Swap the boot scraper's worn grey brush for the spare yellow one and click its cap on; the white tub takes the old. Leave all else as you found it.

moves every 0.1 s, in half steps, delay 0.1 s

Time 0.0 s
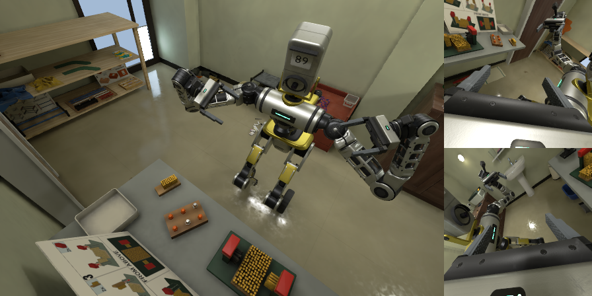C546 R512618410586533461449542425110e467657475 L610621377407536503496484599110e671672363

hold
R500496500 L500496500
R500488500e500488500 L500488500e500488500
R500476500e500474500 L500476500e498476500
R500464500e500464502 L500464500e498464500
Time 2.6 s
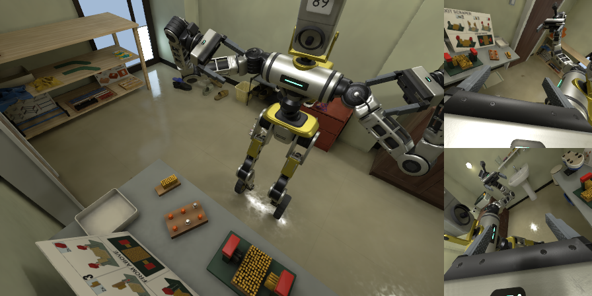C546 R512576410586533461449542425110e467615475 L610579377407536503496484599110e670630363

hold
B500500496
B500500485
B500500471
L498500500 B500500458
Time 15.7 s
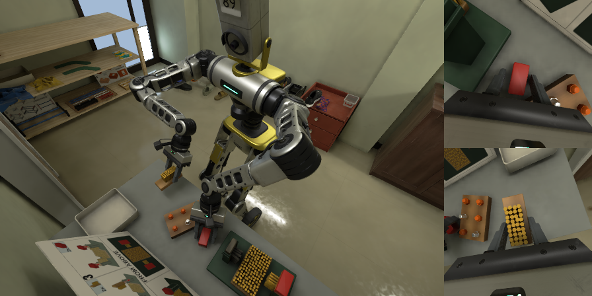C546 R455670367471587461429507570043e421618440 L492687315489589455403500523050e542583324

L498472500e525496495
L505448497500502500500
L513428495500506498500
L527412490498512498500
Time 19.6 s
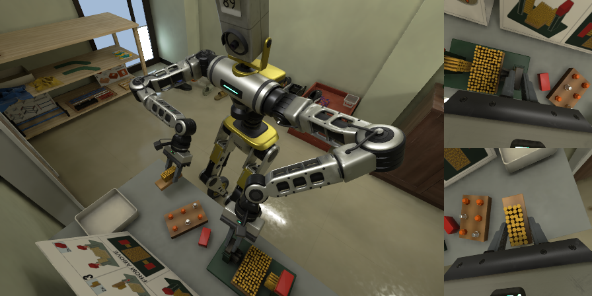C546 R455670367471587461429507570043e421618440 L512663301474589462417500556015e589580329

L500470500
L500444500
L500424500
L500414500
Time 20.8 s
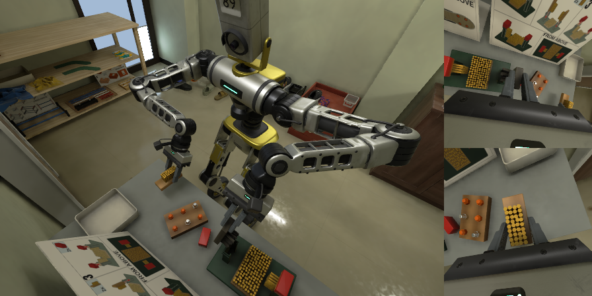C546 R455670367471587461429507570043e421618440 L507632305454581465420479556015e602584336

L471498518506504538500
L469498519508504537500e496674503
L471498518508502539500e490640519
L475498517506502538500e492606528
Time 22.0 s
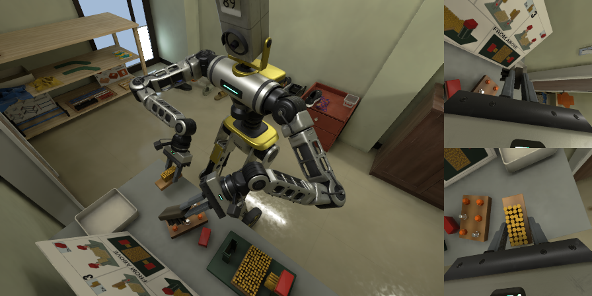C546 R455671367470587461429507570043e421618440 L472636317414545476449427546015e582646335

L392528522512496498500
L392526522512494498500
L392528522514494497500
L394528522514496497500
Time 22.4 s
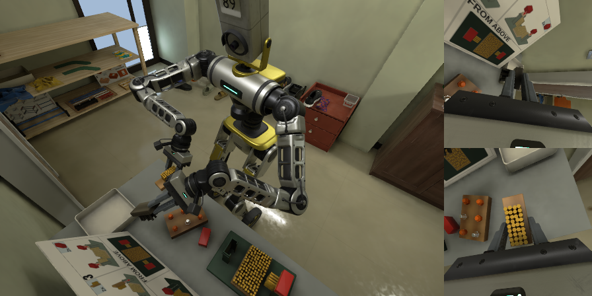C546 R455670367471587461429507570043e421618440 L448642321416549477446424537015e556653336

L394530522512496498500
L394530522512494498500
L394530522514494497500
L398528521514494497500
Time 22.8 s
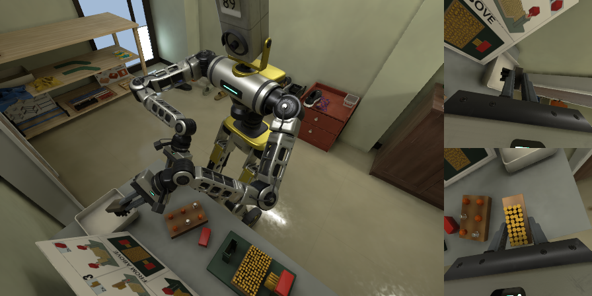C546 R455670367470587461429507570043e421618440 L425648326417552479444422528015e534653342

L404526520512496498500
L427520513508496498500
L453514508506498499500
L478508503
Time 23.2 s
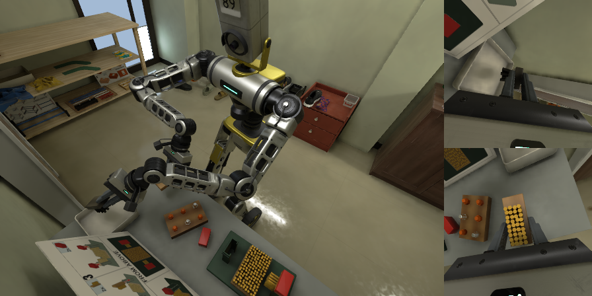C546 R455670367471587461429507570043e421618440 L410652329418554480442422522015e522649347

hold
L502502500
hold
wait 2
L500510500
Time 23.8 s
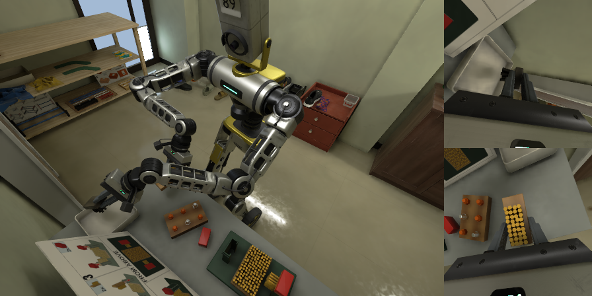C546 R455670367471587461429507570043e421618440 L408652329418555481442421522015e520648348

L498524502
L497542505
L497552505500498502500
L498552502
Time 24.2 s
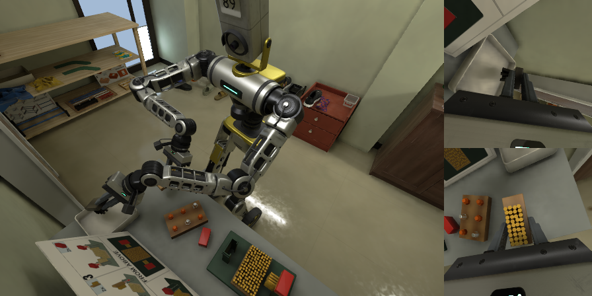C546 R455670367471587461429507570043e421618440 L407659330418555481442421521015e521651351

L500544502
L502528502
L500516500500500500540
L500506500500500500540
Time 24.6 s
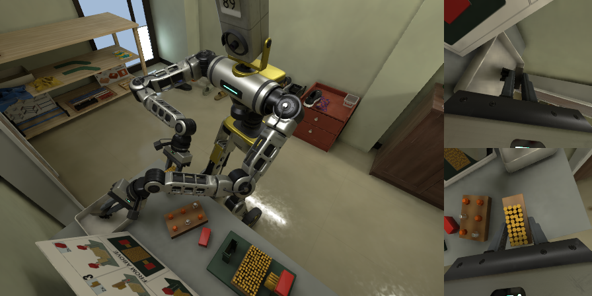C546 R455670367471587461429507570043e421618440 L407667330418554480443421521015e522654352

L500502500500500500540
L500500500500500500537
hold
hold
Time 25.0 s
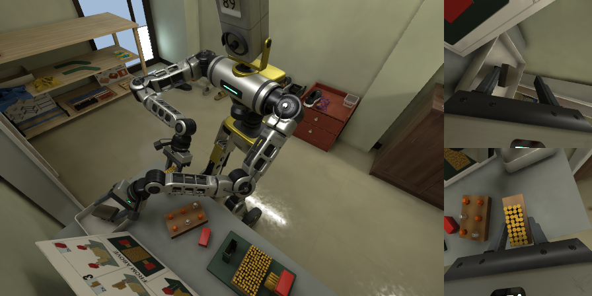C546 R455670367471587461429507570043e421618440 L407668330418554480442421521085e522654352

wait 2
R500494500501496504500 L508496498
R500488498500492510500 L517492494
R501482496502488520500 L526480488
R503476495503484526500 L534466487500500498460
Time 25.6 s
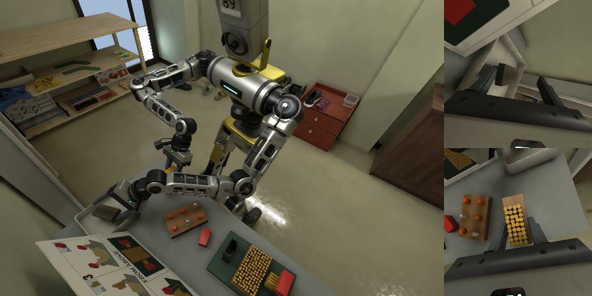C546 R455669367468586460426503567043e422616438 L410666329418554480442421521085e524654351

R503470493502480530500 L544452485505500497500
R503470493503480532500 L555448480513502493500
R503468493503480532500 L570452475522502487500
R503468493505480532500 L586460470529502484500
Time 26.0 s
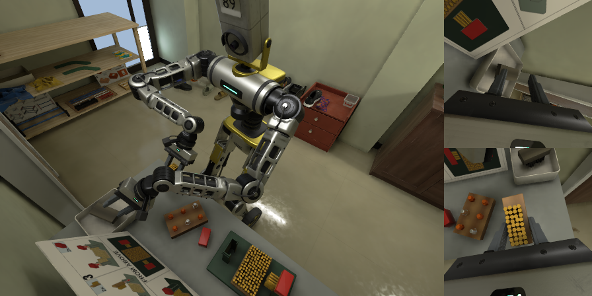C546 R456663365455578456418484555043e424610433 L420656326420558484440422516045e531652344

R503468493505480532500 L594464470535502482500
R505470493503480534500 L596466472535500482500
R505470493503478534500 L590470481535500481500
R505468493505480532500e518460480 L580476494535500481500
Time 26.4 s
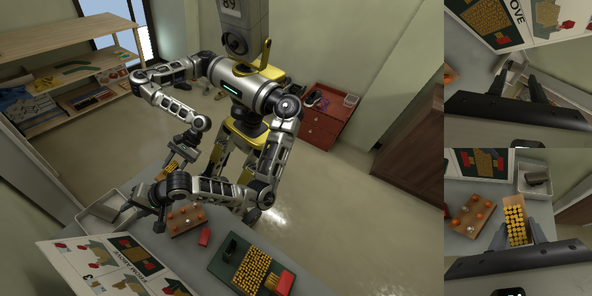C546 R457656364444566450417462542043e428603428 L441649320428570500430428498045e539648336

R505468493504480530500e521442481 L569484508535500481500
R505468493503480532500e527438480 L563490520535498481500
R505468493503480532500 L558492525534498479500
R506468491505480532500e526450486 L557494527534498479500e518492490
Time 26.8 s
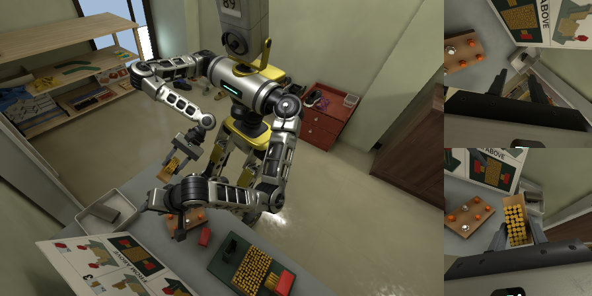C546 R458649362438553442424442528043e433592424 L455645322438577518421441480045e543646334

R506468491505478532500e532440487 L557494527533498481500e529486484
R507468492503480532500e531446490 L557494527533498481500e540478477
R507468492503480532500 L555492527534498479500e544472475
R507468492505480532500 L550488524535498481500e542470477
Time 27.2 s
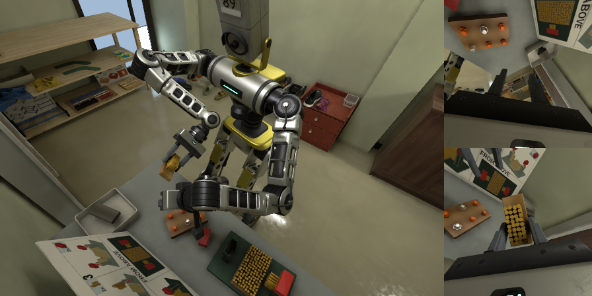C546 R459642361436539434437424516043e439581422 L467644328449578536415460467045e551642329

R509468492505480532500 L539476519535498481500e528464478
R511468492503478532500 L525466513535498482500e514458477
R509468492503478532500 L511456506533498483500e499452478
R509468492503480532500 L502450502533496483500e490452482
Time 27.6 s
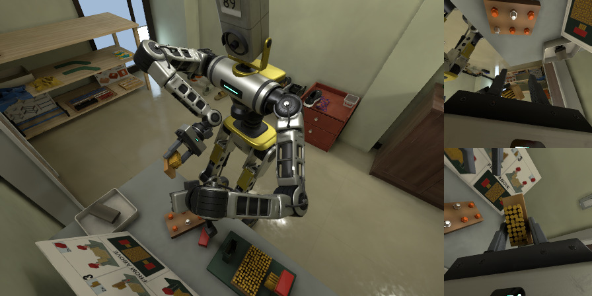C546 R461636359440526424455411505043e444574422 L475638332459572555411482457045e555633325

R509470492502482530500 L500446500536496484500e484450483
R509472492504482528500 L500448500536496484500e481460488
R507478494503486522500 L498448500534496485500e480466492
R505486497501490514500 L496452503532498485500e480468494
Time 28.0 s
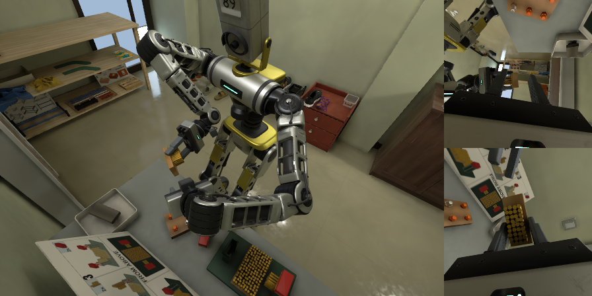C546 R463629357446515417476403498043e448568423 L475627332465560571412504453045e551624322

R502494500502494508500 L494470511524498489500
R500498500 L490490520515498493500
L490502522
L493508518502500500500
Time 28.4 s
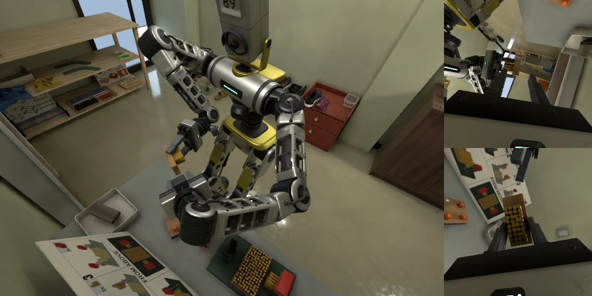C546 R463628357449513415481402496043e448566423 L473621335468551580413518453045e549623322

L496506511
hold
L500500500
hold
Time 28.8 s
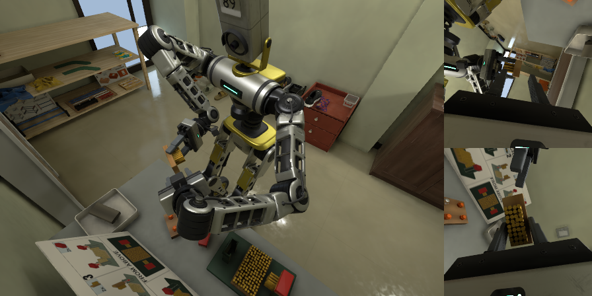C546 R463628357449513415481402496043e448566423 L473622337468551580413518454045e549624322

L500502500
L498506509
L493510518
L489516527
L487520533
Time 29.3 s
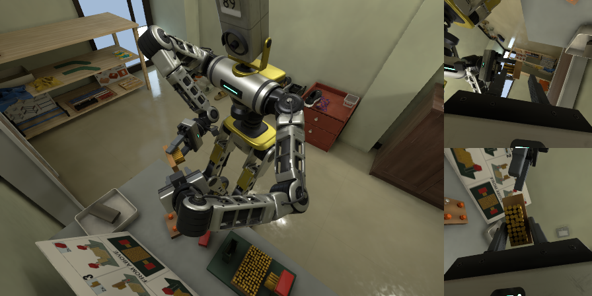C546 R463628357449513415481402496043e448566423 L471624340468551580413518454045e550625322

L490520531
L493514524502500500500
L495508513
L496506509
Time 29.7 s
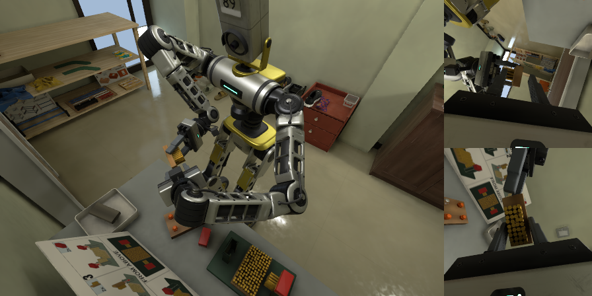C546 R463628357449513415481402496043e448566423 L469628345468550580413519454045e550628323

hold
hold
L500498500500500500460
L500500500500500500460
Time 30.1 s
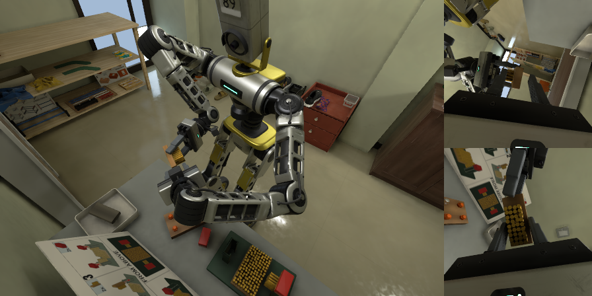C546 R463628357449513415481402496043e448566423 L469628346468550580413519454040e550628323

L500500500500500500460
hold
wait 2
R500500500498500500527
hold
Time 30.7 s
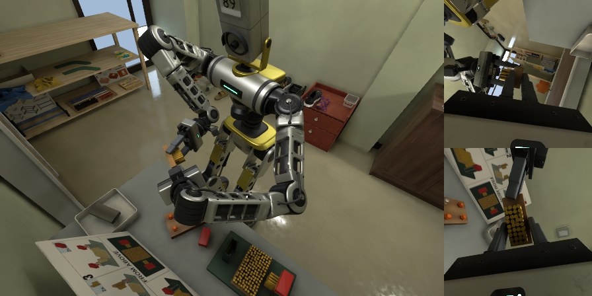C546 R463628357449513415481402497055e448567423 L469628346468550580413519454015e550628323

R500500500500500500500
hold
R504498507
R512496520
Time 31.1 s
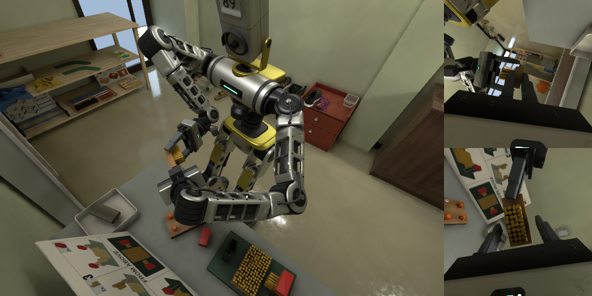C546 R463628357449513415481402497070e448566423 L469628346468550580413519454015e550628323

R525494540
R537494558502500498500
R536494556506498491500 L504500497498500500500
R527498539511498483500 L509500492492504500500
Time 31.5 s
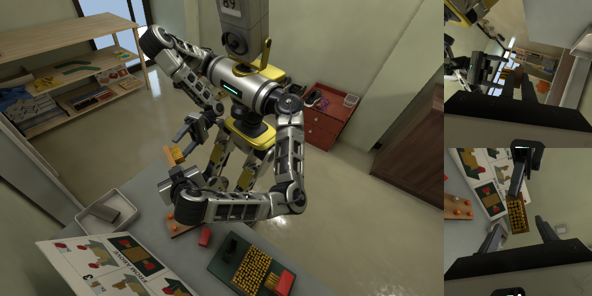C546 R470626368450516415478403494070e449565424 L469628346468551580413518454015e550628323

R515502521517498476500 L516502487484510501500
R506508507521496471500 L524506479476516503500
R502508502520494469500e454492553 L529506474471518506500
R504508499522494467500 L533506471469520507500e512472491
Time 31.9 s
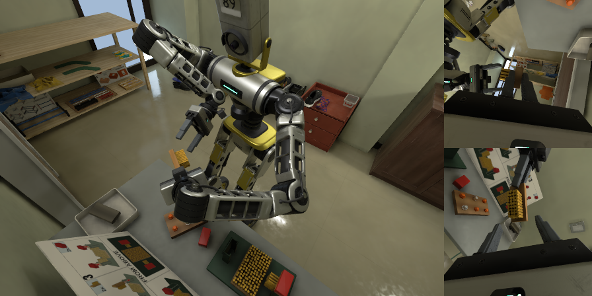C546 R472628371457537418459411481070e440564433 L474629341474563573409509460015e550624322

R504506501522494469500 L533506471468520505500e520458488
R504506501522494469500 L533506471468520505500e522454487
R504506501522494469500 L532504469468520505500e523462491
R504506501522496467500 L532504469468520505500e523464493
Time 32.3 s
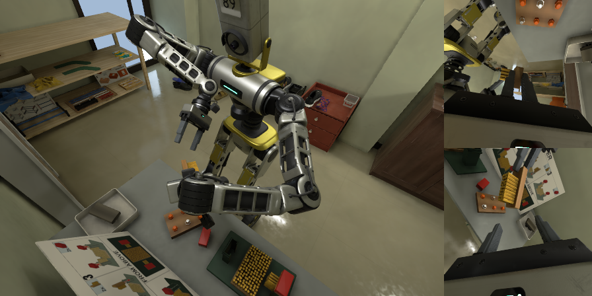C546 R473629371472559424441427465070e431564443 L481630335482578560403498474015e555616320

R504506501522496469500 L532506469468520505500e527464494
R506504501522494469500 L532506469468520505500e532462495
R507504503522494467500 L532504467468520505500e524474497
R507504503522494467500 L530502467466520505500
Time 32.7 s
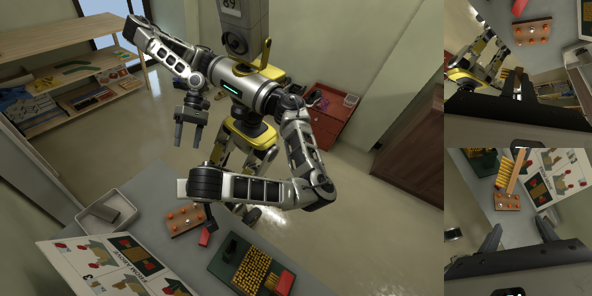C546 R474630371491576435428450452070e426567451 L488632328487590541401490491015e561609319

R507504503522494469500 L530502467466522505500
R507502503520496469500 L532502467468522505500
R507502505522496469500 L532502467468520505500
R507502505522494469500 L530502467468520505500
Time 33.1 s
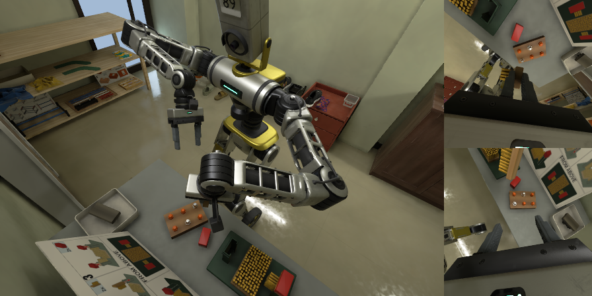C546 R476630372512585448421477443070e422573453 L495632321489597520401487509015e567607319

R505502505522494469500 L528502468468520505500
R507500505522496469500 L528500468468520505500
R507500503522496469500 L528500468468520505500
R507500503520494469500 L530500467469520507500
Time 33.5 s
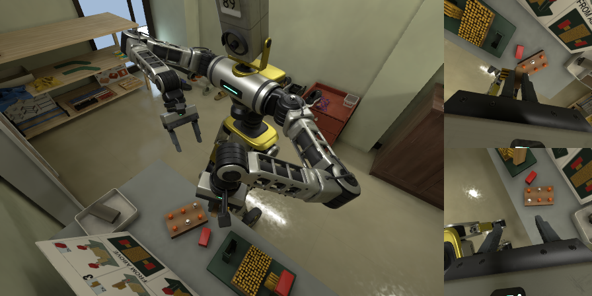C546 R477630373531587462421502439070e419579453 L501632315487599500404487525015e573606320

R505498503517496474500 L528500468469520507500
R505498503512498481500 L528498468468520505500
R502500502506498491500 L528498468468520505500
L528498468468520505500
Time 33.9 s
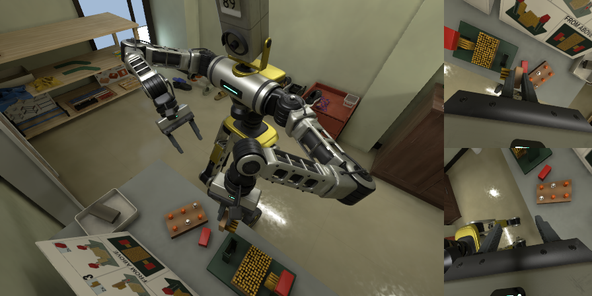C546 R478630373547584473425522438070e417586452 L507632308481596479410492542015e583606322

L525504472470518504500
R502500500500500500500 L520516477476516503500
L513528485484510503500
R500500500 L507534492492504502500
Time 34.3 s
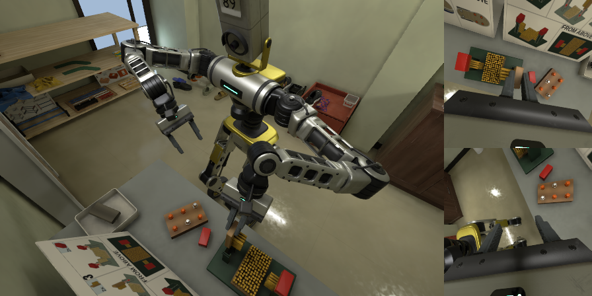C546 R478630373548584473425523438070e417587451 L512635302475589462416499555015e595606328

L504532497
L500522500
L500510500
hold
